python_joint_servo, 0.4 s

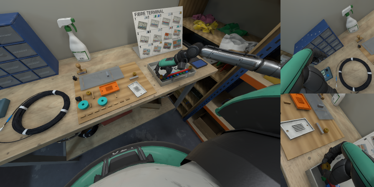R joints 47 80 -56 112 88 -46 -14, 453 -280 955, 0 1 -100, 76 65 1, 14, tips 11 33 123, 24 58 124, 6 66 125, -10 43 56, -22 42 51. L joints 94 86 -41 117 89 -105 37, 361 378 1301, 0 -1 -100, -99 -16 0, 96, tips 15 12 123, 21 -106 124, 4 -106 125, -13 -107 122, -28 -104 102. Torso joints 319. Base. Head -18 52. Camera 94 -22 1364, 54 -19 -82, -30 -95 2
right.servo_j([0.825, 1.393, -0.975, 1.959, 1.538, -0.801, -0.244])
right.gripper.move(0.014)
right.move_thumb(0.011, 0.033, 0.123)
right.move_index(0.024, 0.058, 0.124)
right.move_middle(0.006, 0.066, 0.125)
right.move_ring(-0.010, 0.043, 0.056)
right.move_little(-0.022, 0.042, 0.051)
left.servo_j([1.633, 1.502, -0.712, 2.036, 1.552, -1.837, 0.639])
left.gripper.move(0.096)
left.move_thumb(0.015, 0.012, 0.123)
left.move_index(0.021, -0.106, 0.124)
left.move_middle(0.004, -0.106, 0.125)
left.move_ring(-0.013, -0.107, 0.122)
left.move_little(-0.028, -0.104, 0.102)
torso.move(0.319)
base.move(0.000, 0.000, 0.000)
head.move(-0.307, 0.906)

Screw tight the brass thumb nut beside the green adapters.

right.servo_j([0.821, 1.406, -0.980, 1.995, 1.425, -0.781, -0.060])
right.gripper.move(0.001)
right.move_thumb(0.024, 0.063, 0.110)
right.move_index(0.021, 0.050, 0.120)
right.move_middle(0.005, 0.047, 0.117)
right.move_ring(-0.010, 0.044, 0.056)
right.move_little(-0.021, 0.041, 0.051)
